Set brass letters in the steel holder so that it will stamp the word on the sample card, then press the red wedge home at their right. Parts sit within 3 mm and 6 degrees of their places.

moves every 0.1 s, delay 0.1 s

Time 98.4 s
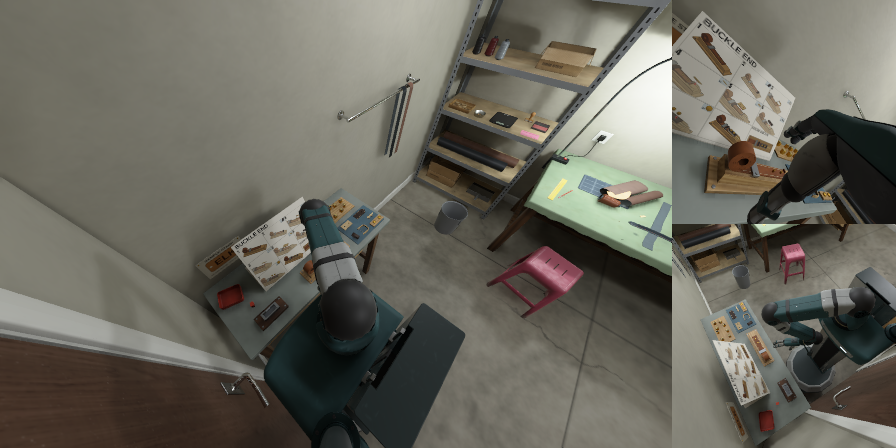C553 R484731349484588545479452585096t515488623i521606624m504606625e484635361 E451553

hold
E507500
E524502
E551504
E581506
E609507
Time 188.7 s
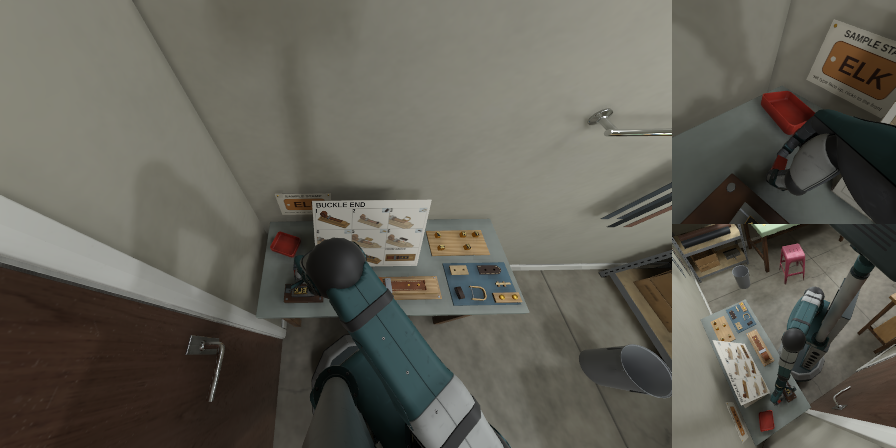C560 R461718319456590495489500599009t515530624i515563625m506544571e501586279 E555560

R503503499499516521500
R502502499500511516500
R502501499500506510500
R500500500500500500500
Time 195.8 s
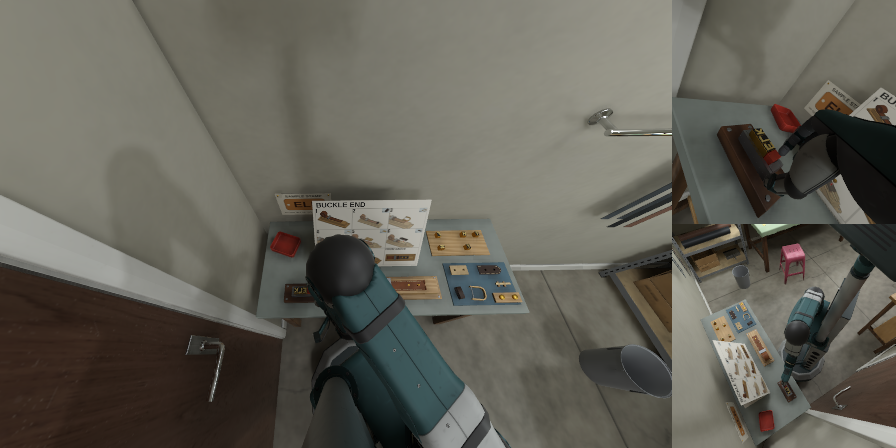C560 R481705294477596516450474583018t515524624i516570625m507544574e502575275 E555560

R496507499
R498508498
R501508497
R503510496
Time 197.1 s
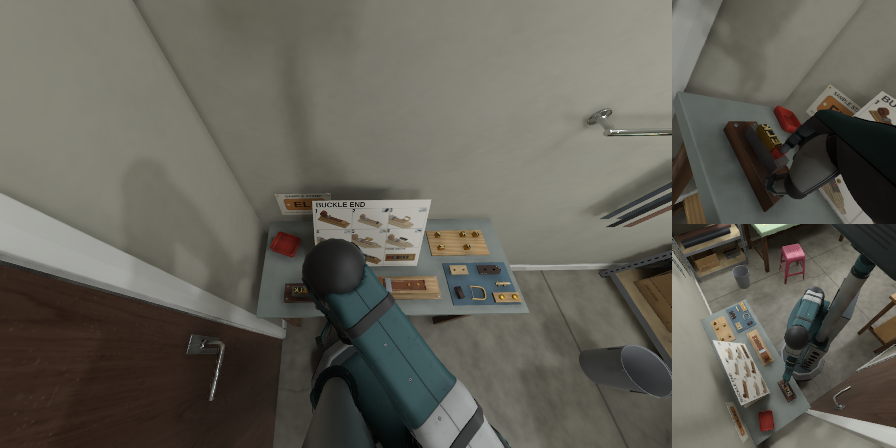C560 R481708293475595519449470581021t515524624i515576626m507544574e500581276 E555560

R498503503i501482497
R497498504i502482497
R498495503496501498500i502484497
R499493502496503501500i502489497
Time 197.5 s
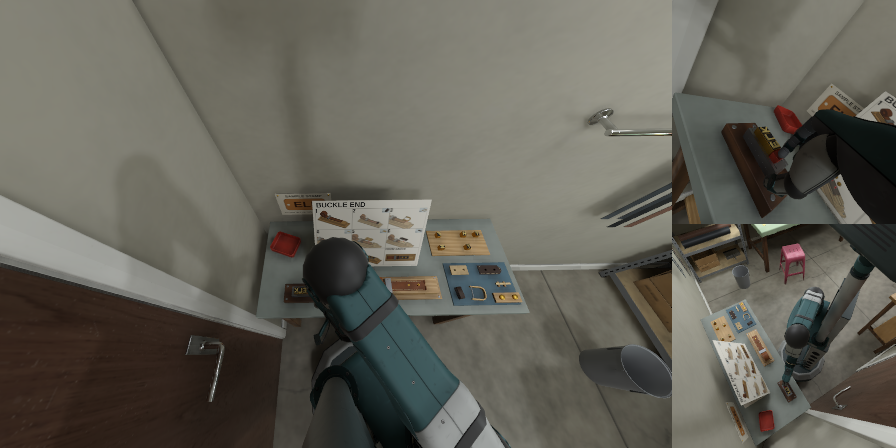C560 R480707294476596516449474582013t515524624i516560624m507544574e502577274 E555560

R499492503495505504500i500502500
R499493505491510507500i499510502
R499495507488514510500i499512502
R499498507486517513500
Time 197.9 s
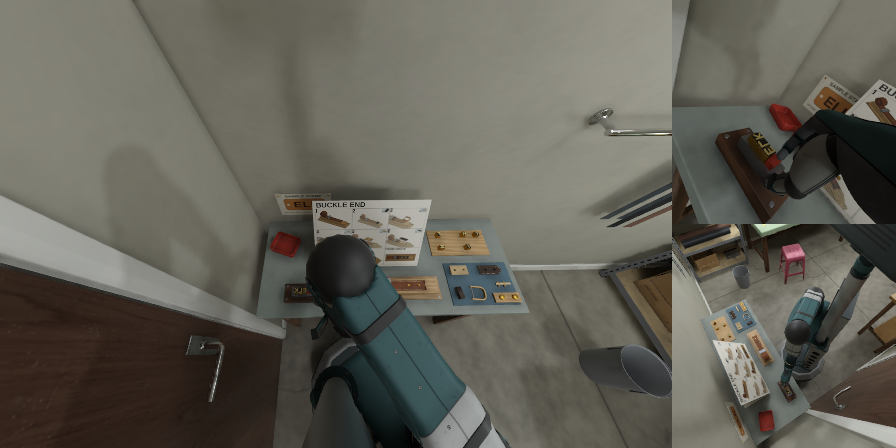C560 R479704296469595508463480591016t515524625i516566625m507544574e503573274 E555560

R499500507486518514500
R499503507487517512500
R499505507489514510500
R500506505492511508500
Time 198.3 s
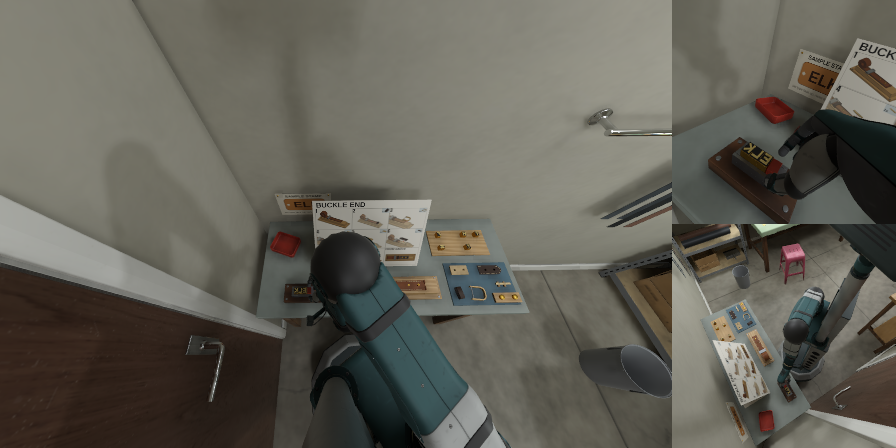C560 R477705298453588500489494599017t515524624i516569625m507544574e505574275 E555560

R501507503494509506500
R500508502496506504500
R500508501498503502500
hold
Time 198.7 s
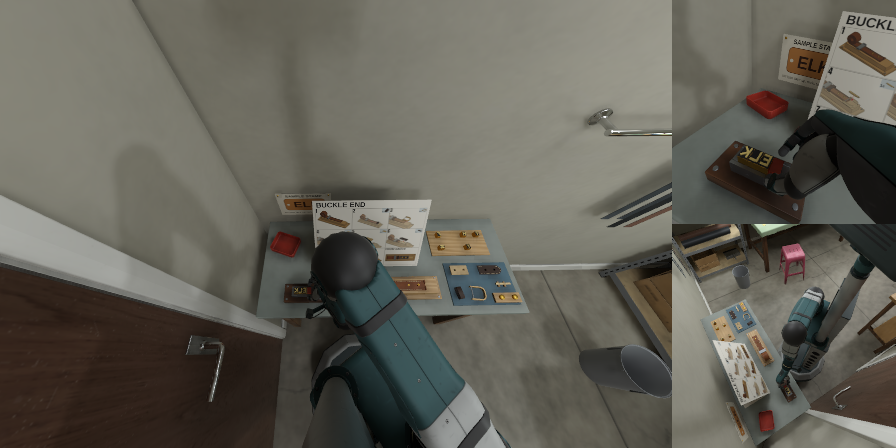C560 R477708299447585499498500600017t515524624i516569625m507544574e504577277 E555560

R501502500
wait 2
Rt500506500i500497500
hold
Rt500506500i500497501
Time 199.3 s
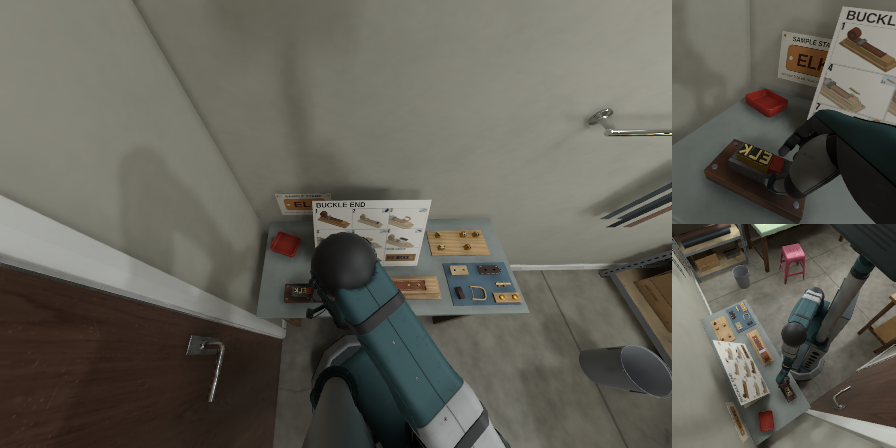C560 R477708299447585499498500600014t515527625i516568625m507544574e504577277 E555560

Rt500505500i500497500
Rt500504500i500496500
Rt500499500i500494500
Rt500501500i499500500
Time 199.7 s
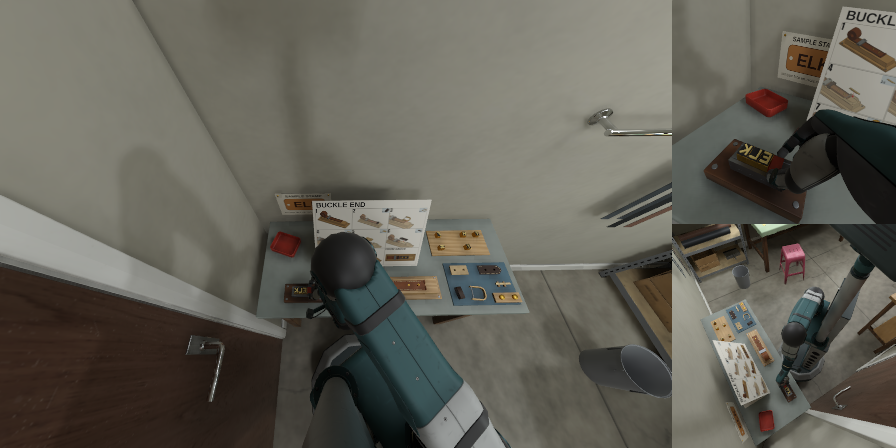C560 R477708299447585499498500600008t515531625i516565626m507544574e504577277 E555560

Rt500506499i500497499m500500499
R500500500t500507498m500500497
Rt500507498i500496499
Ri501495499m500500497
Rm500500497
hold
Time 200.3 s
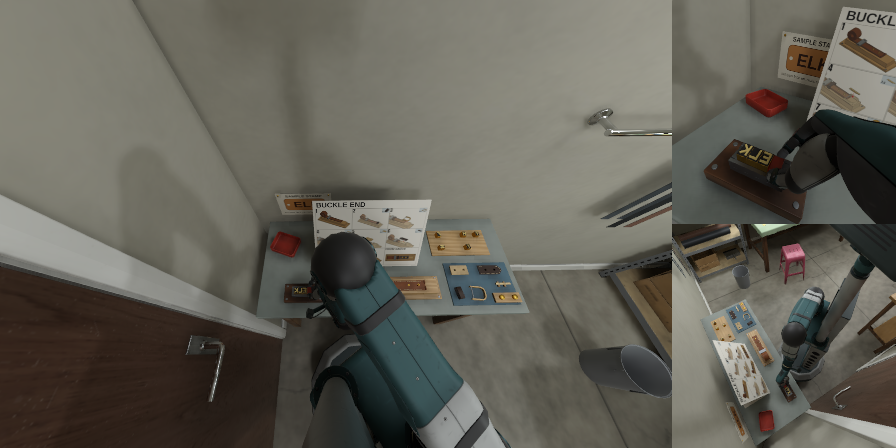C560 R477708299447585499498500600008t515531625i516564626m507544569e504577277 E555560

hold
R500498500
R500497500
R500497500
R500497500
